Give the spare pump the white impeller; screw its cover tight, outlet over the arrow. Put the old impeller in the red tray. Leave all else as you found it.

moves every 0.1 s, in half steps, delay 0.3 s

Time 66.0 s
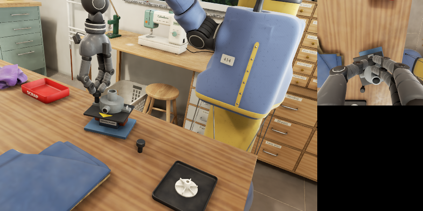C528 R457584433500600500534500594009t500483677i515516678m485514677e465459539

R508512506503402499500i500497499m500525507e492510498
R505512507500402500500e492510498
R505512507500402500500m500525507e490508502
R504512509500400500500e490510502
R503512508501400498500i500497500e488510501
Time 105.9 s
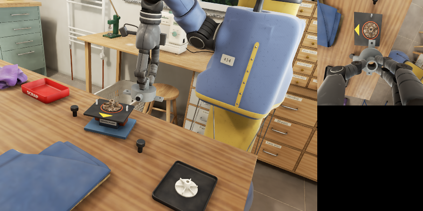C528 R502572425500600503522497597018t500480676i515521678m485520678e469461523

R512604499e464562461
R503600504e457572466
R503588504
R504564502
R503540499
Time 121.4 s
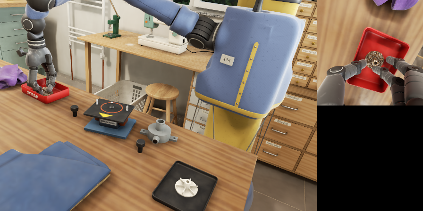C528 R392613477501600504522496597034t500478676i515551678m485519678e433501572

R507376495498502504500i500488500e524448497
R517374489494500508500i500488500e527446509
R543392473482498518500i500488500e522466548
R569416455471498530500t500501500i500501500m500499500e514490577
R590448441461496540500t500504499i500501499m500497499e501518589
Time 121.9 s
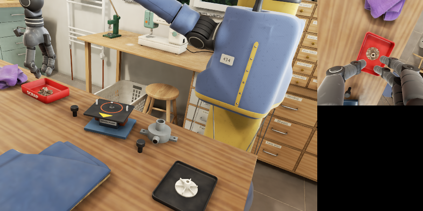C528 R393588476499600502523499597026t500478676i515532678m485521678e439489575

R602474430454496544500t500499500i500499500m500501500e486548578
R608490423452496545500t500501500i500495500m500499500e477562553
R607496425454496541500t500503499i500493499m500497499e482546522
R608496423457494534500t500506498i500494499m500495499e490518493
R608496423463494528500t500497501i500497501m500502501e498494465
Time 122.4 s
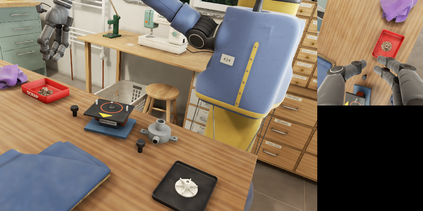C528 R413572461468590472515534593022t500479676i515527678m485520678e439493593

R606496422468494522500i500499501e501480442
R604498422472492515500m500504501e503476425
R604500422479492505500e504474419
R602500422483490498500e511474418
R602500422489490492500e516476418
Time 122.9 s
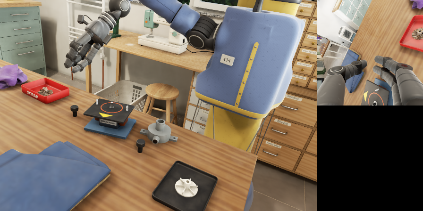C528 R439570440448564444498565576020t500478676i515521678m485520678e440488580

R602498422494490490500e517476416
R601498420500490487500e524474411
R601500420506492485500e531470406
R600500421514494482500e540468401
R601498420521494482500e548470396
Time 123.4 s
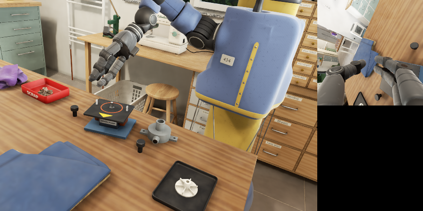C528 R466570419455560434495573569022t500477677i515521678m485521678e446478554

R601498420528494481500e555472391
R599500419534496479500e560478385
R597500418539496478500e571484377
R597500418543498478500
R588500427540498480500
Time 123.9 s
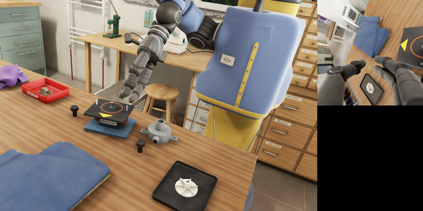C528 R492571397469577444503559580022t500477677i515521678m485521678e462468524

R575500440536498483500
R567504445533498484500e582504401
R571516442533498484500e593510395
R575528438533498484500e598530382
R566556444531498484500e583554385
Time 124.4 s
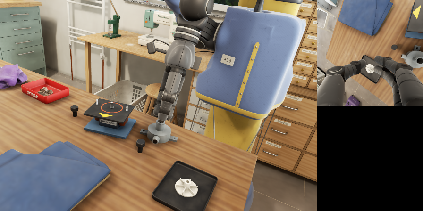C528 R514572379486596476509526596022t500477677i515521678m485521678e483467493

R553588455524498488500
R531606476515500492500
R515602492
R504582500
R503558504
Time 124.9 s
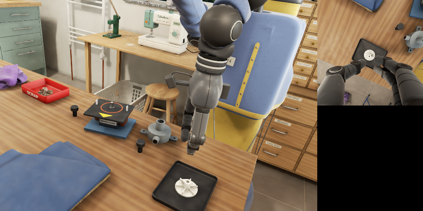C528 R530585366499600501509499600022t500477677i515521678m485521678e501476470

R502530501
R503510499
hold
R504498502
hold
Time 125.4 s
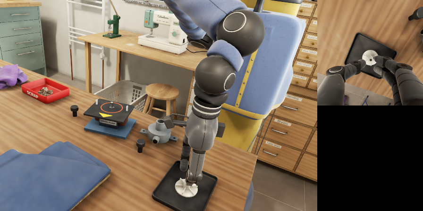C528 R531604365500600504509496600022t500477677i515521678m485521678e498488464

hold
Rt500501500i500499500m500499500
R502500501500496500500t500502500
R502504501500492500500t500505499i500497499m500496499
R502508501500488500500t500501500i500499500m500499500
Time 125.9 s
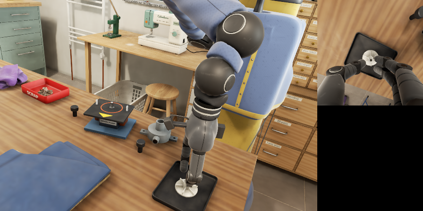C528 R531605365500600503509497600022t500477677i515521678m485521678e498488464

R503510499502488501500t500503499i500497499m500497499
R504510500502486501500t500500501i500501500m500501500
R504510500500488500500t500503499i500498499m500498499
R502508501t500506498i500496499m500496499
R502508501t500501500i500501501m500501501
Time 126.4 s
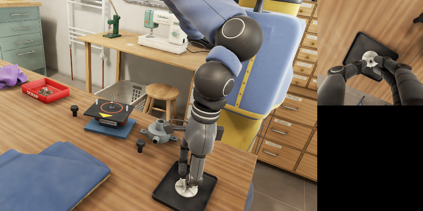C528 R531607365500600504499496600015t500481676i515519677m485519677e499489462

R502510501t500501500i500500501m500500501
R502510501t500498501i500502501m500502501
R502510501t500498501i500499500m500499500
R502508501i500499500m500499500
R502506501
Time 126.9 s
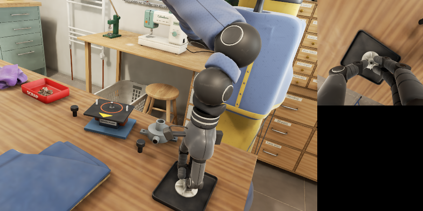C528 R531610365500600504497496600012t500484676i515518678m485518678e499490462

R502504501t500499500
R503498499
hold
hold
hold
hold
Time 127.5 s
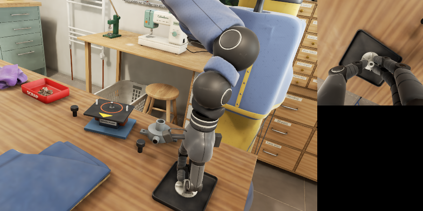C528 R531612364500600504497496600013t500481676i515517678m485517678e498491462

hold
R504498502t500505500i500496500m500495500
R504500502
Rt500505500i500495500m500495500
Rt500501500i500499500m500499500
Rt500503498i500498499m500498499
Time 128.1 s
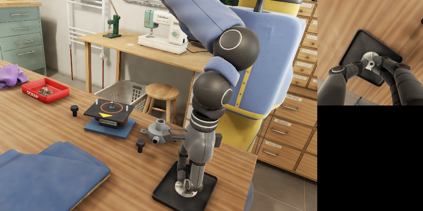C528 R531612365500600504497496600008t500484677i515515678m485515678e498491462

Rt500506497i500496498m500495498
Rt500508496i500495497m500494497
R502494501t500507497i500495498
R502472501t500507497i500495498
R502444501t500507498
R503412499
R502394501
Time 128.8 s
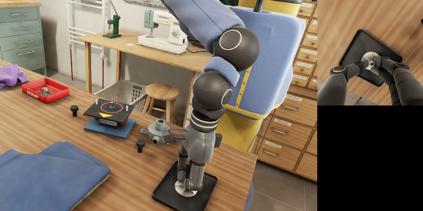C528 R531610365500600504497496600006t500485676i515514677m485513677e498490462

R492386511
R477392526500504500500
R453420550500506500500e476452555
R435452572502508501500
R422478583502510501500
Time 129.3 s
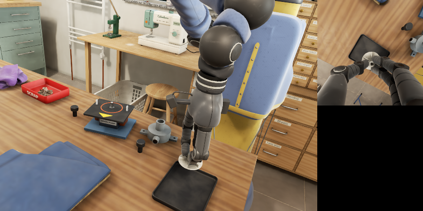C528 R529584367500600503498497600005t500486676i515514677m485513677e501476470

R420492587502510501500
R420498589503510499500
R420498587502510501500e428496577
R420498587502510501500e433496580
R422496588502508501500e437498582
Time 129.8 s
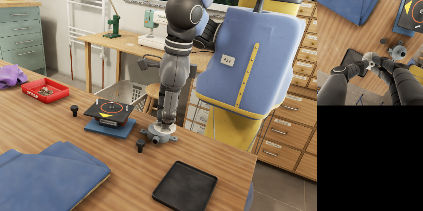C528 R509578388500600503506497600005t500486676i515514677m485513677e482470491

R420496587502508501500e441504582
R420496587502510501500e445506584
R420496587502510501500e448506586
R423498586502510501500e452508583
R430510578502510501500e455514573
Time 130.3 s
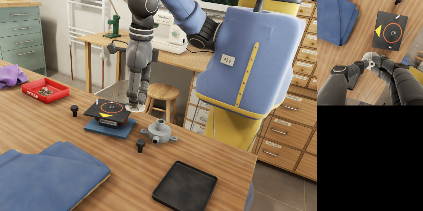C528 R487578412500600503514497599005t500486676i515514677m485513677e465470515

R441522566502508501500e459520560
R465532540e471524530
R488532514e482522504
R502520501e492514494
Re497506496
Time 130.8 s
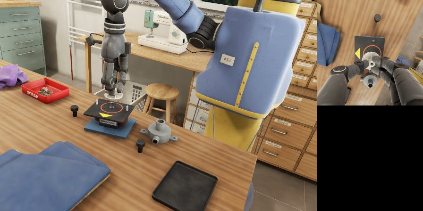C528 R470583430501600503522497598005t500486676i515514677m485513677e454473533

hold
hold
R502498501
hold
hold
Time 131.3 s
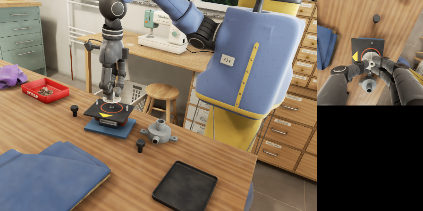C528 R470586430500600504521496598005t500486676i515514677m485513677e454475533

hold
R504498502500502500500
R504502500500506500500
R503506499499512502500
R503506499499510502500
R504504500
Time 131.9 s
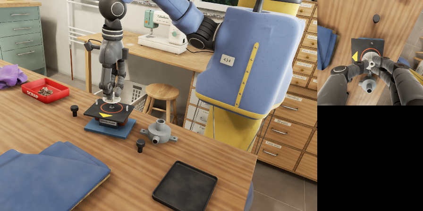C528 R470586430501600504523496597005t500486676i515514677m485513677e453475532

R504504500
R503504499
R502504501
R504504502
R504504502
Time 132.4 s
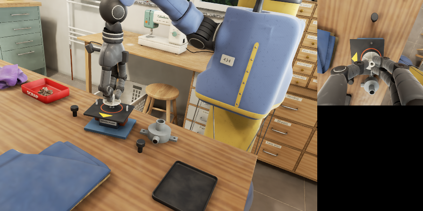C528 R470588430500600504528496596005t500486676i515514677m485513677e453476532

R502506501
hold
hold
R504502500
R504504500
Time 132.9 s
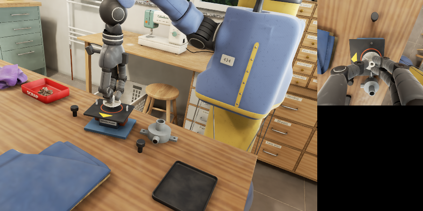C528 R470590430500600504528496596005t500486676i515514677m485513677e452477532

R504508502
R502512501
R502514501
R503514499t500507497m500497499
R504516500
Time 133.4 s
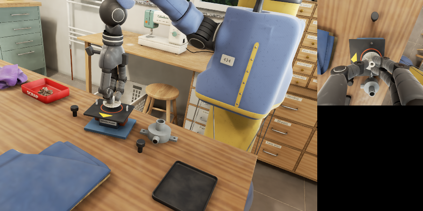C528 R470590430500600504528496596005t500486676i515514677m485513677e452477532

R504518502
R504518502
R504516502
R504516500
R504516500e495508497
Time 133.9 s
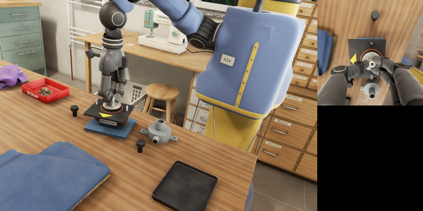C528 R470593430500600504528496596004t500487675i515514677m485513677e451479531

R504518502e495508497
R504520502t500505498m500495499
R504524502
R502528501
R503498499500500500500
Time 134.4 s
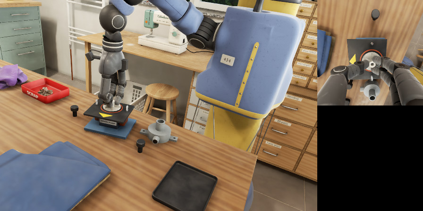C528 R470594430500600504528496596004t500487675i515514676m485513677e451479530

hold
hold
Ri500494499
hold
hold
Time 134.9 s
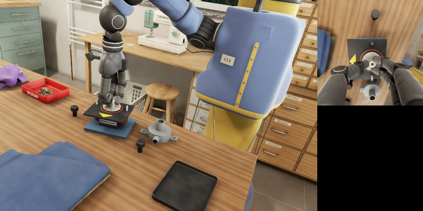C528 R470594430500600504528496596004t500487675i515515677m485513678e451479530

hold
R504500502498500499500
R504498502
hold
hold
hold
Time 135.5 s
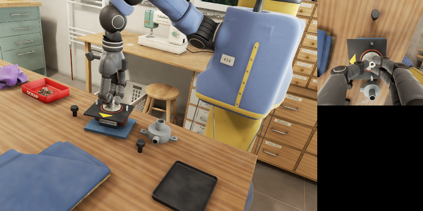C528 R470594430500600504528496596004t500486676i515514677m485513677e451479531

Rt500503499i500497499m500498499
R503500499t500501500i500499500m500500501
Rt500499500i500502500m500502500
Rt500498500i500503500m500502500
Ri500502500
hold
R504490502m500501500
R504474502i500502501m500502500
R504462500
R503460499
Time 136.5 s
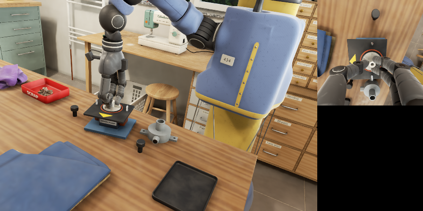C528 R470594430500600503528497596008t500484676i515515677m485514677e451479531

R502474501t500499500i500499500m500501500
R502488501t500498500i500500501
hold
hold
hold
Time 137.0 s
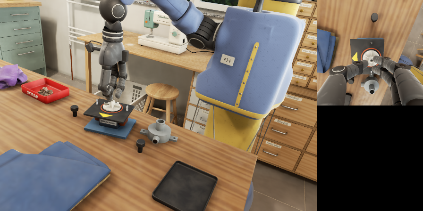C528 R470587430500600503528497596010t500483676i515517677m485516678e452476533

hold
Rt500491501i500509500m500509501
Rt500487501i500513500m500513501
hold
Rt500494500
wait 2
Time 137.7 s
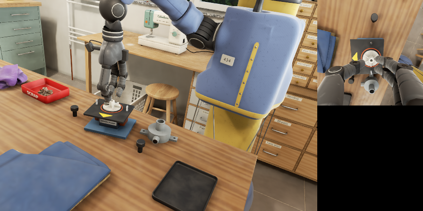C528 R470587430500600503528497596034t500471677i515527678m485527679e452476533

R505484498
R510462498e513482500
R537458494500498500500
R576476488500496500500
R606496483500496500500
R618502481500496500500e526492450
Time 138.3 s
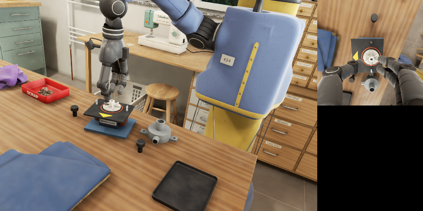C528 R471582430500600503528497596038t500469677i515530678m485529679e455473533

R620506482501494498500e530490448
R620510482501494498500
R603528484
R576556488498498499500
R544570494499498497500
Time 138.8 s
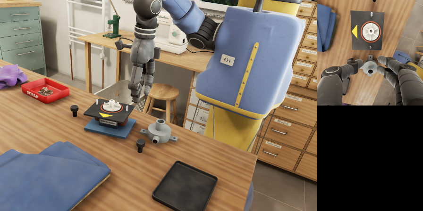C528 R499582425500600504523496597038t500469677i515530678m485529679e463470520

R519558499e488532476
R506534501e492518489
Re493510496
R502500501
hold
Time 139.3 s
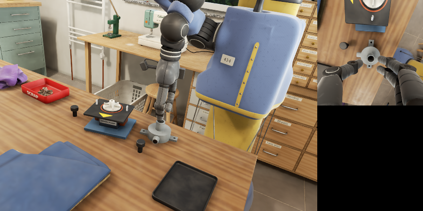C528 R513595422500600504522496598038t500469677i515530678m485529679e463475511

hold
hold
hold
R502512501
R499526502
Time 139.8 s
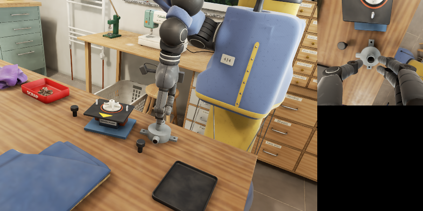C528 R513597422501600503522496598038t500469677i515530678m485529679e462476510

R497532501500502500500
R500530500
R502528501
R504522502
R504510502
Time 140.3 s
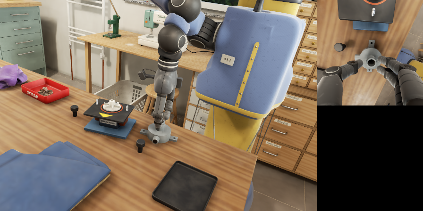C528 R513602422501600504523496597038t500469677i515530678m485529679e461479509

hold
R503498499
hold
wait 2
Rt500506500i500494500m500494500
hold
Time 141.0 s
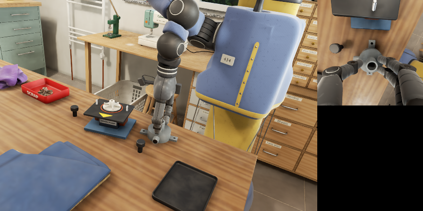C528 R513606422501600503523496597038t500469677i515530678m485529679e459482507

Rt500506500i500494500m500494500
Rt500506500i500494500m500493500
Rt500506500i500494500m500493500
Rt500506500i500494500m500493500
Rt500500499i500498499m500499499
R502498501t500507497i500495498m500493497
